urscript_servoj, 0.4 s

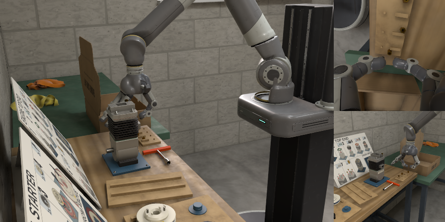R joints 40 24 24 110 -27 57 -30, 531 -172 901, 0 0 -100, 100 8 0, 12, tips 0 -19 158, 30 124 157, 0 17 160, -30 125 157. Torso joints 680. Base. Camera 898 1036 1364, -35 -88 -33, -92 38 -2
servoj([0.6961, 0.4127, 0.4125, 1.9136, -0.4799, 1.0026, -0.5238])
rq_move(235)
set_thumb([0.000, -0.019, 0.158])
set_index([0.030, 0.124, 0.157])
set_middle([0.000, 0.017, 0.160])
set_ring([-0.030, 0.125, 0.157])
set_torso([0.680])
set_base([0.000, 0.000, 0.0000])

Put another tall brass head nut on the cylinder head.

servoj([0.6827, 0.4473, 0.3954, 1.9280, -0.4806, 0.9458, -0.4776])
rq_move(234)
set_index([0.030, 0.123, 0.158])
set_middle([0.000, 0.016, 0.160])
